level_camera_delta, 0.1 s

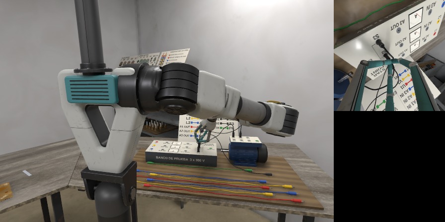R 186 435 1128, -21 83 51, -33 -55 76, 0, tips 0 2 196, 3 7 201, -5 5 200. Base. Camera 1461, -1 21 98, 100 3 0

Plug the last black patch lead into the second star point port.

R500509498497500500582t500534481i450466463m550468464 B500500500
